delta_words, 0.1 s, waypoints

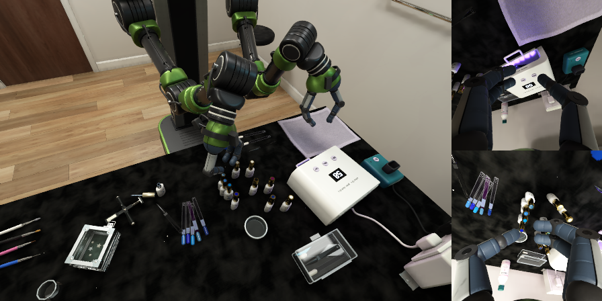R 19 463 323, 14 99 -10, 57 0 82, 20, tips 0 -19 130, 12 18 131, -12 18 131. L 310 436 493, 19 92 -35, 98 -20 3, 35, tips 0 27 146, 12 -26 146, -12 -26 146. Camera 599, 3 77 63, 100 -4 0

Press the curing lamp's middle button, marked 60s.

R right 0 tipaway 0 open 1t500500500i500500500m500500500 L away 2 cw 1 open 1t500500499i500500500m500500500
